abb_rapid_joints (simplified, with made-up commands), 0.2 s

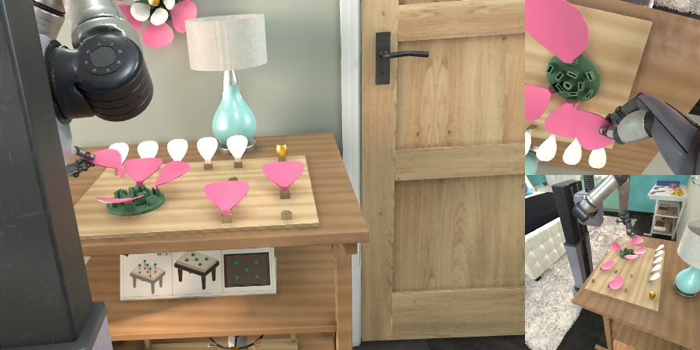R joints 137 -13 49 125 -92 -60 -7, 414 -7 904, 72 -63 -29, -9 32 -94, 0, tips 13 31 105, 17 43 106, 4 44 104, -11 42 102. Torso joints 746. Base. Camera -649 -340 1237, 94 -3 -35, -6 -100 -7
MoveAbsJ [137.4,-13.0,49.1,125.2,-91.8,-60.5,-6.8], v10, fine, tool0;
g_MoveTo 0.0;
Set_thumb [12.6,30.8,104.8];
Set_index [17.3,42.7,105.5];
Set_middle [3.9,43.6,104.1];
Set_ring [-10.7,42.2,102.5];
Set_torso [746.1];
Set_base [0.0,0.0,0.0];

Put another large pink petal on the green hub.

MoveAbsJ [133.9,-13.6,49.5,124.3,-95.0,-62.3,-6.4], v80, fine, tool0;
Set_thumb [13.4,41.2,101.3];
Set_index [17.7,40.7,104.2];
Set_middle [3.5,43.9,104.3];
Set_ring [-10.5,40.4,102.2];
Set_torso [747.0];
